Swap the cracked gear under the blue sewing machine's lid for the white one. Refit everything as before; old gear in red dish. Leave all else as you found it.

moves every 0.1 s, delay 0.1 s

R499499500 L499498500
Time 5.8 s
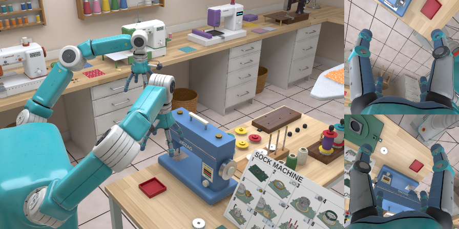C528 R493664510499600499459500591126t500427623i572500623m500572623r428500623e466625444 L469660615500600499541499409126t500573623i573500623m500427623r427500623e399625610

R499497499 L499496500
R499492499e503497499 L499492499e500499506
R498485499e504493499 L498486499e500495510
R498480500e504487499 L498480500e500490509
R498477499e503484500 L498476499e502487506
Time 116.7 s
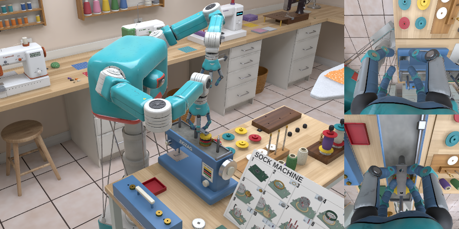C528 R530693583500600501599500488026t500480623i520500623m500520622r480500622e489644523 L548671647500600500599500486041t500527623i528500624m500473623r472500623e556605718

R499484500
R495486495
R488491484
R479495472
R472498463
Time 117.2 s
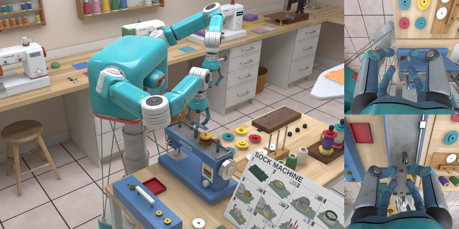C528 R528687580500600500599500488026t500480623i520500623m500520622r480500622e486640520 L548671647500600500599500486041t500527623i528500624m500473623r472500623e556605718

R469503460
R469512460e448494477
R471521462
R474529466
R474534468499500500500
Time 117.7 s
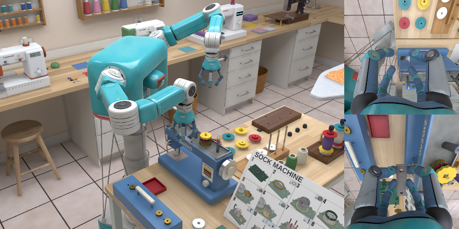C528 R514691561500600501599500488026t500480623i520500623m500520622r480500622e460638507 L548671647500600500599500486041t500527623i528500624m500473623r472500623e556606718

R473533468
R471530468
R469529469i485499493r514499493
R466529471i485499493r514499493
R464529473i485499493r514499493
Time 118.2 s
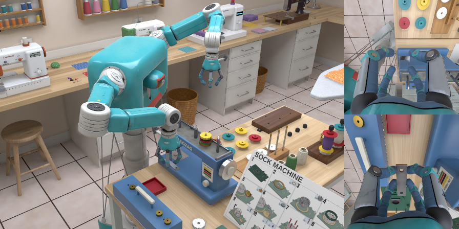C528 R497710541500600500599500488026t500480623i520500623m500520622r480500622e437637505 L548670647500600500599500486041t500527623i528500624m500473623r472500623e556606718

R462527477i485499493r514499494
R460524480i485499493r514499494
R464519485i485499493r514499494
R472513490i485499493r514499494
R483507494i485499493r514499494
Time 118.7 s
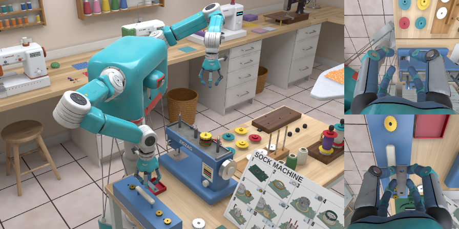C528 R476725530500600500599500488026t500480623i520500623m500520622r480500622e421629508 L548670647500600500599500486041t500527623i528500624m500473623r472500623e556606718

Ri485499493r514499493
Ri485498493r514498493
Ri485498493r514498493
Ri485498493r514498494
Ri485498493r514498494
R499500500i485498493r514498494
R500504500i485498493r514498494
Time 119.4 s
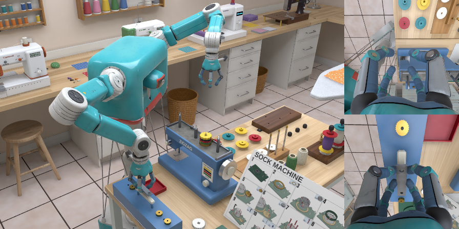C528 R472727528500600500599500488026t500480623i520500623m500520622r480500622e419628509 L548671647500600500599500486041t500527623i528500624m500473623r472500623e556606718

R500508500i485498493r514498494
R500510500i485498493r514498494
R499509500i485498493r514498493
R499505500i485498493r514498493
Ri485498493r514498493
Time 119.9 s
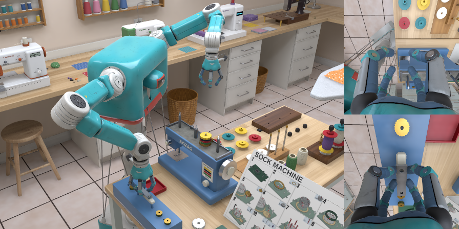C528 R472732528500600501599500488026t500480623i520500623m500520622r480500622e420631508 L548671647500600500599500486041t500527623i528500624m500473623r472500623e556606718

Ri485498493r514498494
Ri485498493r514498494
Rt500508496i488498495m500489495r511498495
Rt500503499i496499499m500496499r504499499
Rt500499500i501500500m500501500r499500500
Rt500498500i502500500m500502500r498500500
Rt500497500i503500500m500503500r497500500
Rt500496500i504500500m500504500r496500500
Rt500487500i514500500m500513500r487500500
Rt500486500i515500500m500515500r485500500
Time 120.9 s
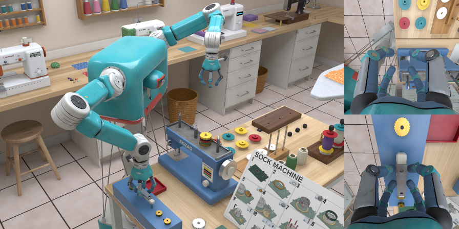C528 R472732528500600500599500488036t500475623i524500623m500524623r475500622e420632508 L548671647500600500599500486041t500527623i528500624m500473623r472500623e556606718

Rr489500501
Ri506500500m500506501
Rm500502500
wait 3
R500497500
R500492500
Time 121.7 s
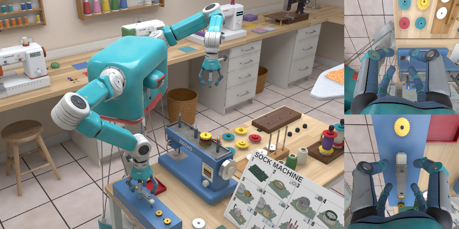C528 R472732528500600500599500488062t500462623i538500623m500537623r463500623e420632508 L548671647500600500599500486041t500527623i528500624m500473623r472500623e556606718

R501486501500501500500
R511480504500507500500
R523475508500514500500
R535470512500519500500
R542467516500521500500
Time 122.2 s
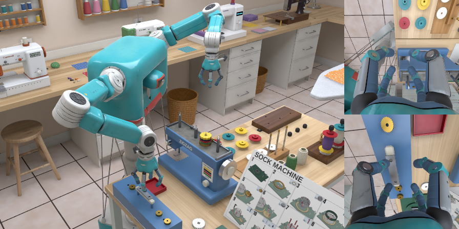C528 R479723530500600500596500474062t500462623i538500623m500537623r463500623e421630508 L548670647500600500599500486041t500527623i528500624m500473623r472500623e556606718

R543467522500526500500e534513493
R541468528500531500500e539514494
R540470533500535499500
R539471534501536499500
R540470533501535500500
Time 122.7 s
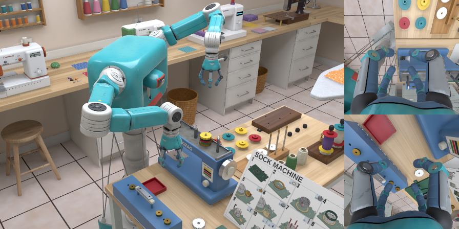C528 R503706544500600500568500427062t500462623i538500623m500537623r463500623e440638505 L548671647500600500599500486041t500527623i528500624m500473623r472500623e556605718

R540470534500534500500
R540472535500534500500
R539476536501533500500
R539482537501530499500e551499523
R536489536500526499500
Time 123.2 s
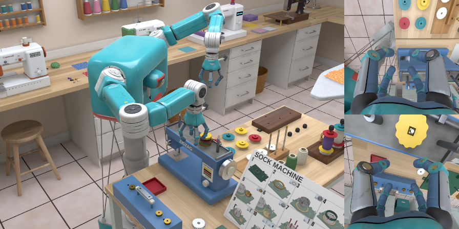C528 R525691563500600501512501401062t500462623i538500623m500537623r463500623e470642511 L548671647500600500599500486041t500527623i528500624m500473623r472500623e556605718

R528496529500518500500
R519500520500511500500
R509500509500506499500
hold
hold
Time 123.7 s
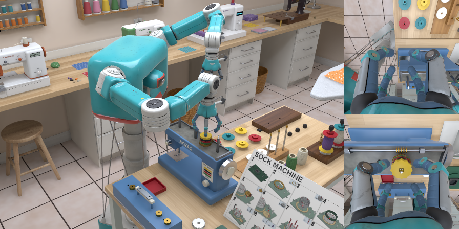C528 R537690574500600500487500401062t500462623i538500623m500537623r463500623e488643521 L548671647500600500599500486041t500527623i528500624m500473623r472500623e556605718

hold
R499513500500499500500
R499527501
R499529501
R499522500
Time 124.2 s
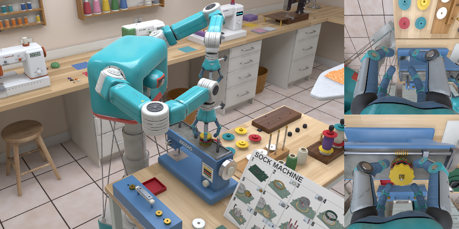C528 R537698574500600500487500401062t500462623i538500623m500537623r463500623e487646521 L548671647500600500599500486041t500527623i528500624m500473623r472500623e556605718

R499512500
hold
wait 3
Rt500504500i495500500m500496500r505500500
Rt500505500m500495500
Rt500505500i495500500r506500500
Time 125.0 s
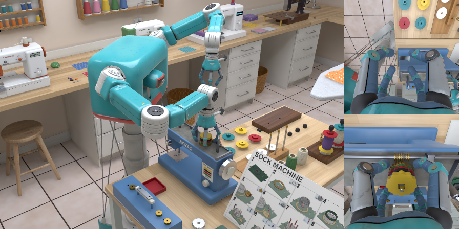C528 R537703574500600500487500401059t500464623i536500623m500536623r465500623e487649521 L548671647500600500599500486041t500527623i528500624m500473623r472500623e556605718

Rt500505500i494500500m500495500r506500500
Rt500505500i495500500m500495500r506500500
Rt500505500i495500500r506500500
Rt500501500i499500500m500495500r501500500
Rt500503499i495500498m500497499r505500498
Rt500506498i490500497m500492498r511500497
Rt500508497i488500496m500490497r513500496
R499497501r512500496
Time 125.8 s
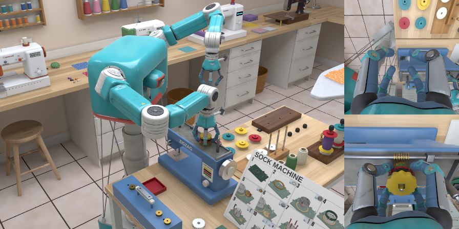C528 R537703574500600500487500401046t500470623i530500623m500530623r471500624e487649521 L548671647500600500599500486041t500527623i528500624m500473623r472500623e556605718

R499491501
R499484500
R499479500
R499477501
R499477501
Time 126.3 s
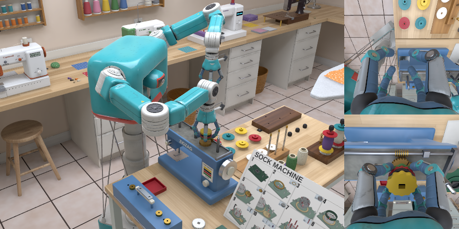C528 R537696574500600500487500401045t500471623i530500623m500529623r471500623e487647521 L548671647500600500599500486041t500527623i528500624m500473623r472500623e556605718

R498477501
R495476506
R490475513
R484481521
R479488527
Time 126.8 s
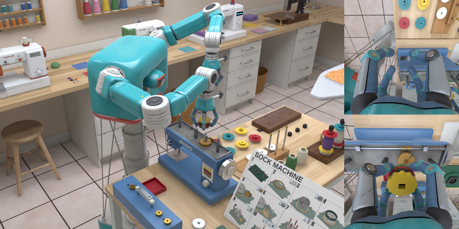C528 R535685577500600500487500401045t500471623i530500623m500529623r471500623e488640521 L548671647500600500599500486041t500527623i528500624m500473623r472500623e556605718

R477496529
R477503528
R478512526
R480519523
R482526516
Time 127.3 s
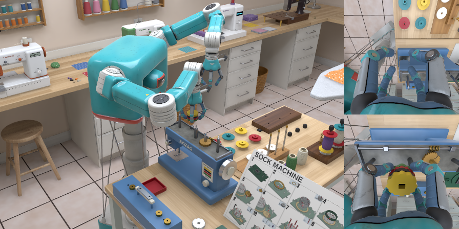C528 R523686593500600500487500401045t500471623i530500623m500529623r471500623e493641526 L548671647500600500599500486041t500527623i528500624m500473623r472500623e556605718

R486530508
R489531503
R492529499
R495522499
R498514500
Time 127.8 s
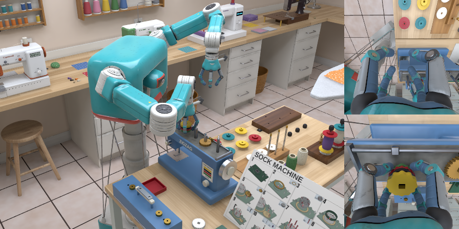C528 R516703596500600500487500401045t500471623i530500623m500529623r471500623e494651527 L548671647500600500599500486041t500527623i528500624m500473623r472500623e556605718

R499506500
R499501500
hold
hold
R500499500t500503500i494500499m500495499r505500499
Rt500501500i499500500m500499500r500500501
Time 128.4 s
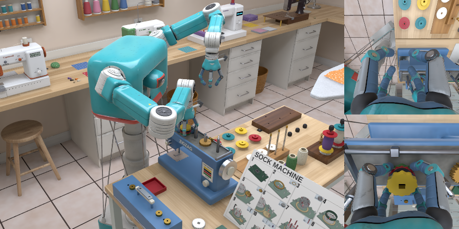C528 R516705596500600500487500401045t500471623i530500623m500529623r471500623e493653527 L548671647500600500599500486041t500527623i528500624m500473623r472500623e556605718

R500498500t500499500i501500500m500502500r499500500
R499497500t500498500i503500500m500503500r497500500
R499490500t500496500i504500500m500504500r496500500
R499482501t500493500i507500500m500507500r492500500
R499478501
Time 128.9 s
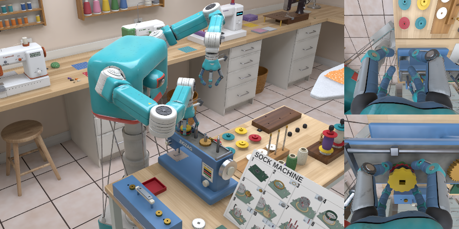C528 R517703596500600500487500401053t500467623i534500624m500533623r468500623e493652527 L548671647500600500599500486041t500527623i528500624m500473623r472500623e556605718

R501476500
R508471496
R517468490
R526476478
R532488466
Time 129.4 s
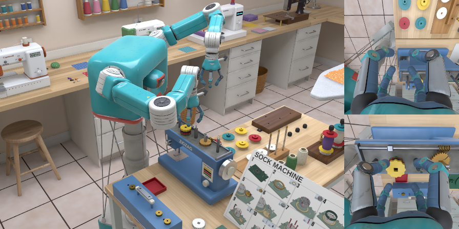C528 R522689592500600500488500401063t500462623i538500624m500538623r462500623e494644526 L548671647500600500599500486041t500527623i528500624m500473623r472500623e556605718

R532505461
R528519463
R519525474
R510524485
R504514494
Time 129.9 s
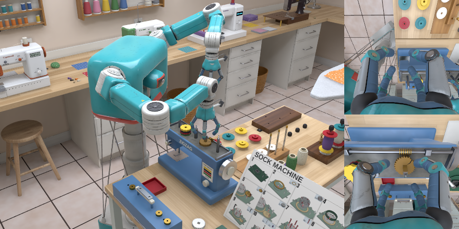C528 R536696575500600501487501401063t500462623i538500624m500538623r462500623e488645521 L548671647500600500599500486041t500527623i528500624m500473623r472500623e556605718

hold
hold
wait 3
R499498501
hold
hold
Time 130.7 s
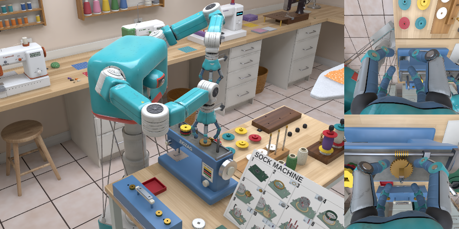C528 R537698574500600500487500401063t500462623i538500624m500538623r462500623e487647521 L548671647500600500599500486041t500527623i528500624m500473623r472500623e556605718

R499506501500501500500
R499514501
R499515500
R499511500
R499505500
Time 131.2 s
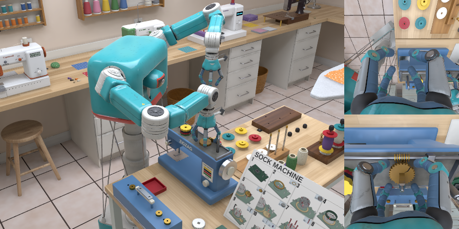C528 R537704574500600500487500401062t500463623i538500623m500538623r462500623e487650521 L548671647500600500599500486041t500527623i528500624m500473623r472500623e556605718

Ri501500500
R500501501t500498500
hold
Rt500503500i496500500m500496500r505500500
Rt500504501m500495500
Ri496500501m500495500r506500500
Rt500505500i495500500m500495500r506500500
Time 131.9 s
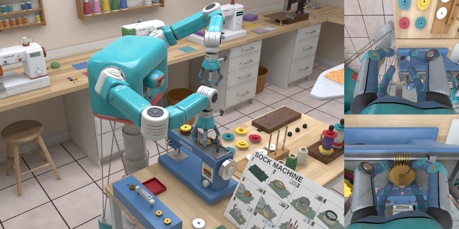C528 R537705574500600500487500401057t500466623i534500623m500536623r465500624e487651521 L548671647500600500599500486041t500527623i528500624m500473623r472500623e556605718

Rt500506500i495500500m500495500r506500500
Rt500506500i494500500m500495500r506500500
Rt500503499i495500499m500495499r505500498
Rt500508497i487500496m500487496r513500496
Rt500513494i480500492m500479492r520500492
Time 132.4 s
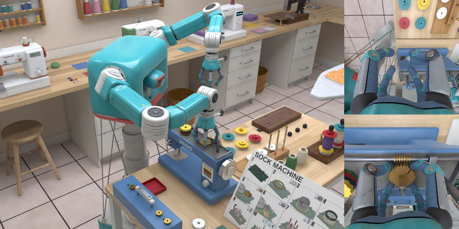C528 R537705574500600500487500401049t500470624i531500624m500532624r469500624e487651521 L548671647500600500599500486041t500527623i528500624m500473623r472500623e556605718

Rt500514494i479500491m500478491r521500491
R499497500m500479492
R499489500t500513495i480500492r520500492
R499479501
R499475501
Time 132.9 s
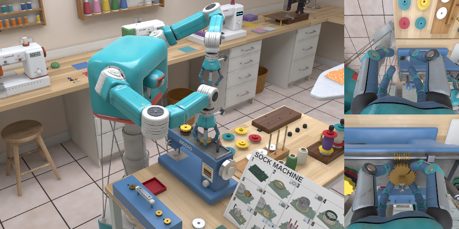C528 R537703574500600500487500401046t500471623i530500623m500531623r471500623e487650521 L548671647500600500599500486041t500527623i528500624m500473623r472500623e556605718

R499473500
R499473500
R498475500
R488483495
R475492489
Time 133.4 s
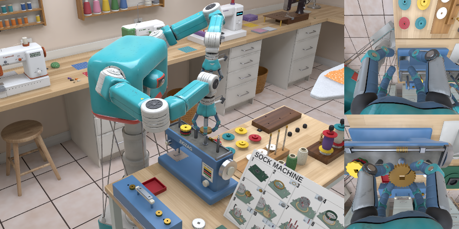C528 R536689574500600500487500401046t500471623i530500623m500531623r471500623e487643521 L548671647500600500599500486041t500527623i528500624m500473623r472500623e556605718

R462500483e468494479
R456507480
R458518481
R464529484
R470541488
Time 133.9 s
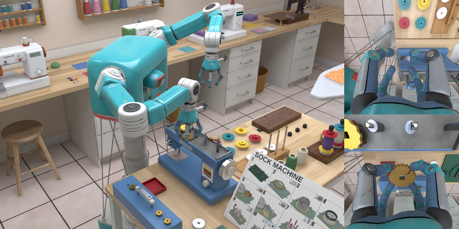C528 R516694565501600500486500401046t500471623i530500623m500531623r471500623e470641511 L548670647500600500599500486041t500527623i528500624m500473623r472500623e556605718

R473549490499500501500
R472551490
R470549490
R468548492
R467548496
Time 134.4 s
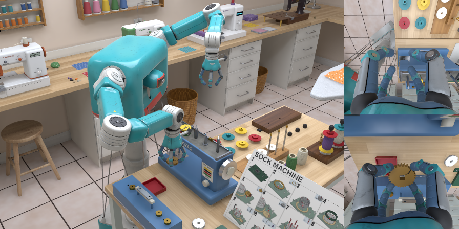C528 R500721559499600500486500401046t500471623i530500623m500531623r471500623e454651506 L548671647500600500599500486041t500527623i528500624m500473623r472500623e556605718

R466544499
R467539502
R474529504
R482518504i479501492m501479492r520501493
R491508502i479501492m501479492r520501493e497502500
